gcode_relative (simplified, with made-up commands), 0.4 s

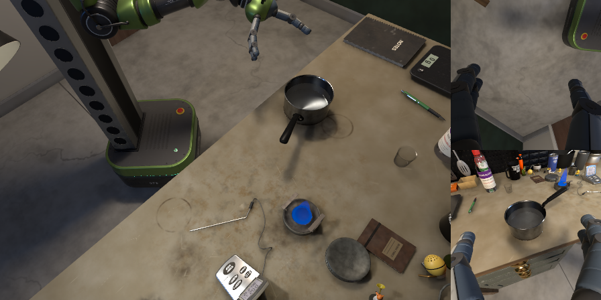R 638 -312 1048, 46 -79 -41, -86 -50 0, 126, tips 0 -85 139, 12 84 141, -12 84 141. L 600 221 863, 0 0 -100, -100 0 0, 126, tips 0 75 145, 12 -74 147, -12 -74 147. Camera 542 -1003 1602, -8 54 -84, 100 1 -8

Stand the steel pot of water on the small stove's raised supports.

T2 G91 G1 X0.5 Y0.3 Z-35.9
